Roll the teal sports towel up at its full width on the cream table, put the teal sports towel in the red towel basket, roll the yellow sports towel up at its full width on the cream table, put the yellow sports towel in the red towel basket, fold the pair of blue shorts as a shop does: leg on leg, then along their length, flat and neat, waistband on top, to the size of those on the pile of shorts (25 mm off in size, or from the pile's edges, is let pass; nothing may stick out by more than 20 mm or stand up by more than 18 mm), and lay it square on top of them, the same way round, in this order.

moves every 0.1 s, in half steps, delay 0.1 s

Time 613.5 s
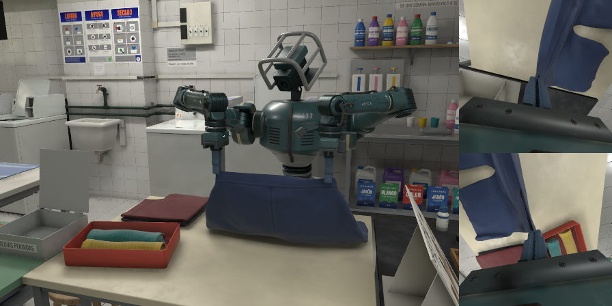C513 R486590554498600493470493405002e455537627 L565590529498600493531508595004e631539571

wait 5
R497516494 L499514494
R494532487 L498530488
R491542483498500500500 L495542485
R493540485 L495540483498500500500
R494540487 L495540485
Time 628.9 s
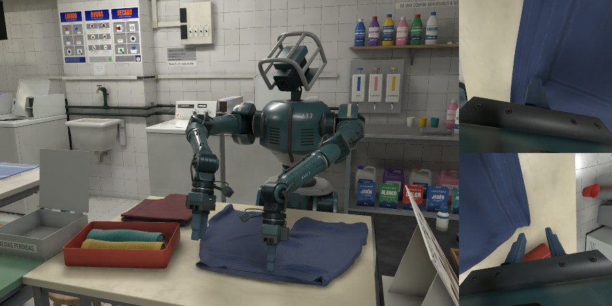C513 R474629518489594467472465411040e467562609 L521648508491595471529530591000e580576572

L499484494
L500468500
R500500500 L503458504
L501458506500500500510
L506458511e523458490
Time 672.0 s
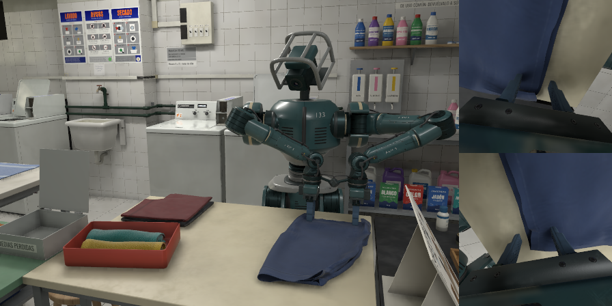C513 R569647600498600495470495405059e504555595 L605646587498600495531505595054e675560590

R500512500e506502499 L500512500
Re502502500
hold
R500502500
hold
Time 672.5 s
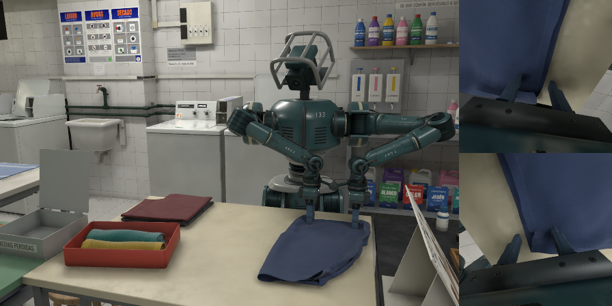C513 R569649600498600495470494405060e505555595 L605649587498600495530505595055e674562589

R500502500502500500496 L500500500500500500497
R500502498 L500502498
R497504496502500500491 L499502496500500500493
R497504494 L499504494
R497504494502500500495 L499504496502500500495
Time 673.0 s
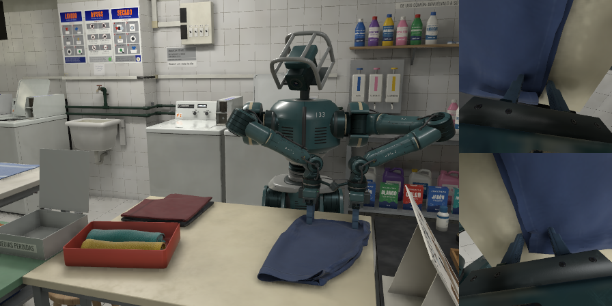C513 R569649599498600495470495405050e504556595 L605649586498600495530506595047e674562589

R497504494 L499504496
R497504496502500500494 L499504496502500498494
R497504494 L499502494
R497504496500500500494 L499504496500500500495
R497504494 L499504494
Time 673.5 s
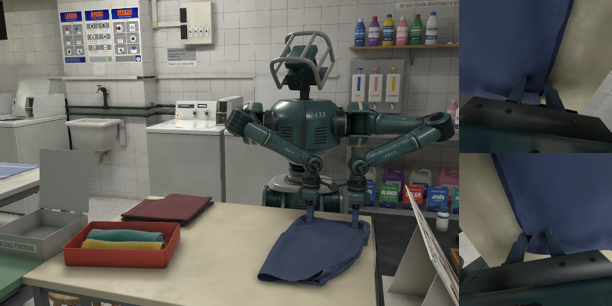C513 R568649597499600495470495405035e504556595 L604649585499600495531505595033e673561589

R497504496502500500494 L499504496502500500494
R497504494 L499504494
R497504496502500500494 L499504496500500500495
R497504494 L499504494500500500500
R497504494502500500494 L499504496500500500494
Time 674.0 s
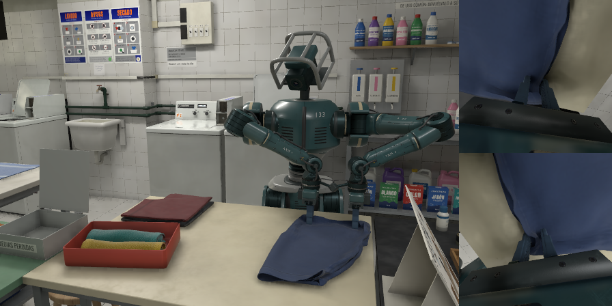C513 R568649596499600495470495405022e503556595 L604649584498600495530505595022e673562588

R497504494 L499504494
R497504494502500500492 L499504494502500498492
R496504490500500500492 L498504490502500498492
R494506489500500500495 L496504488502500500495
R494506489 L498504490500500500495
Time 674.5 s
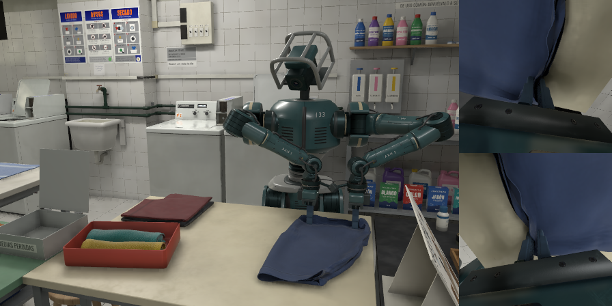C513 R568649594499600495470495405006e502556595 L603649582499600495531505595009e672561588

hold
L502506498
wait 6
R497498496500500502500 L500500498500498500500
R497492494 L499496496
R497488494 L499492494
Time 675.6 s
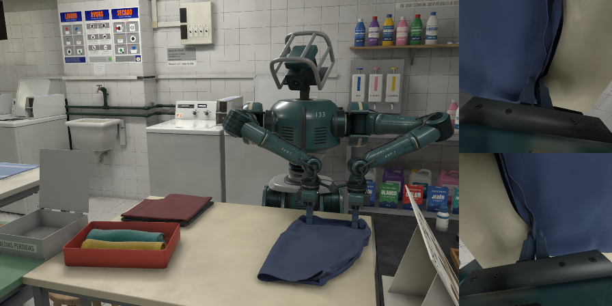C513 R567649593499600495470495405005e501556595 L603648582499600495530505595007e672561588

R497484494500502502500 L499488494
R494478491 L498480490500500500490
R494474487500500500500 L498474486
R493472485 L495472483502500500500
R495472483502500500500e491482506 L495474483
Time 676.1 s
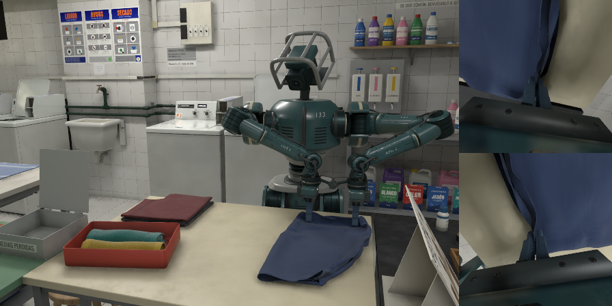C513 R566644591498600496469495405005e500554596 L603644579498600495530505595004e672559588

R495472483e493482505 L495472483
R495472483502500500500e491486506 L495472483502500500500
R493474483e487486506 L492472479
R492474479502500500500 L492474477
R492472477502500500500 L492474477
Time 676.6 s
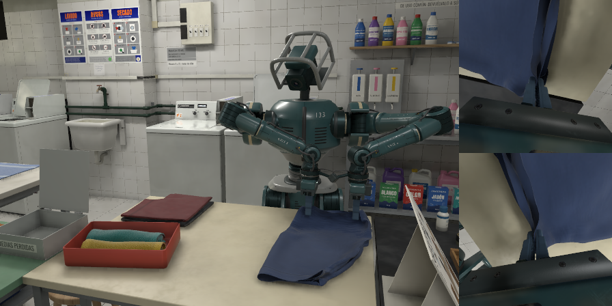C513 R565637587498600497469497405005e497550598 L601637575499600497530503595004e672556588

R492474477502500500500 L492476477502500498500e487484494
R492474477502500500500 L492474475e485480494
R492474475502500498500 L492474475502500500500
R492474477 L494474475502500500500
R492474477502500500500 L494474475502500500500
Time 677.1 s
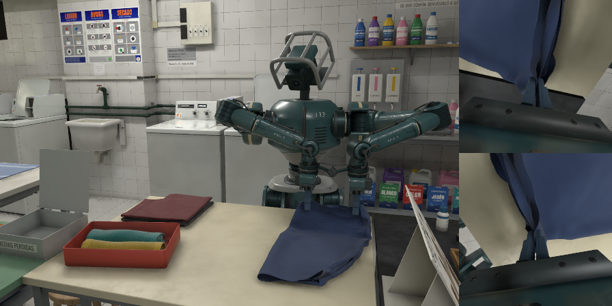C513 R563630580499600499469498405005e494548599 L599630569500600498530502595004e669552587

R492474477 L492474475502500500500
R492474475502500500500 L492476475
R492480475 L492480475
R490484475 L491484473
R489486473 L491486471
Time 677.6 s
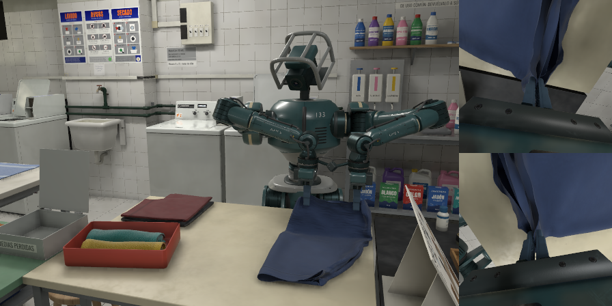C513 R561624574499600500469500405005e492547600 L597624562500600500530500595004e666550586

R491486473 L491488471
R491488473 L491488471
R491488473e502494502 L493488473
R489488473 L493488473
R489486473 L491488471
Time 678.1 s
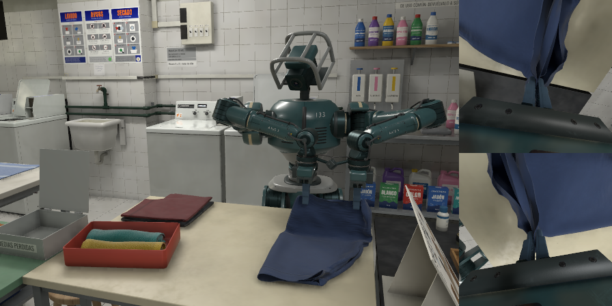C513 R558620567500600500469500405005e492547600 L595620555500600500530500595004e662550584

R489486473 L491488471e478492491
R492488475 L491488473
R495494485 L495492483
R497498494
hold
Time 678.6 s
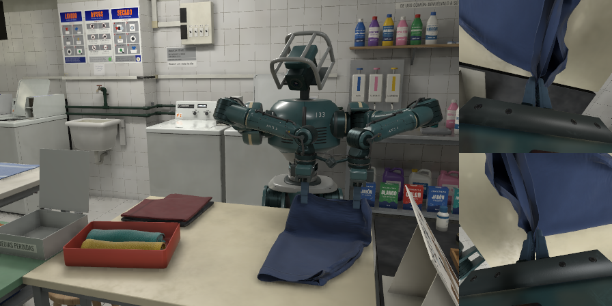C513 R557617561499600500469500405005e493547600 L592617548500600500530500595004e658549582

hold
hold
hold
hold
R498500500
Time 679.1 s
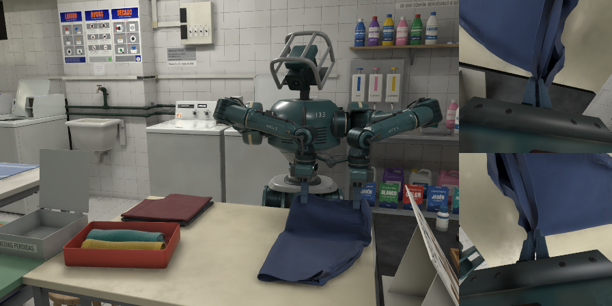C513 R556617561499600500469500405005e493547600 L592617548500600500530500595004e658549582

hold
hold
hold
R496500488 L498500488
R492500477 L494502477
R489502469 L491504469
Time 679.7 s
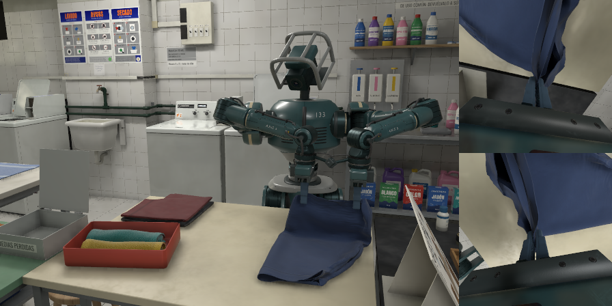C513 R556617559499600500469500405005e493547600 L592617547500600500530500595004e658549582

R489502469498500500500 L491504469
R489502471 L491500469498500498500
R489502471 L491500471
R489502471 L491502471
R489502471e508502499 L493504469
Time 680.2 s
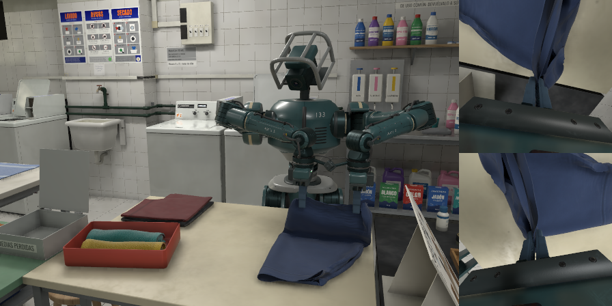C513 R553618551499600499469499405005e495549598 L589618539500600499530501595004e652550580

R491502471498498500500 L493502469498502500500
R489502471 L491502469
R489508473498500500500 L491508473498500500500e479502493
R490512475496500501500 L494512475496500501500
R490514477 L494514477
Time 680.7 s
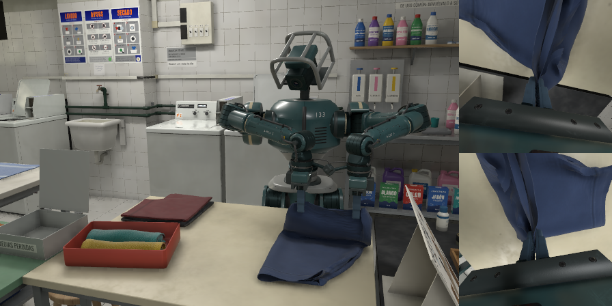C513 R551620543500600498470498405005e497552597 L587619531499600498531502595004e646552577

R490516479496500503500 L494514477496500501500
R490516477 L494514475
R492514477496500503500 L494516477496500501500
R490514477 L494516477496500501500
R490516477496500501500 L496514476496500501500
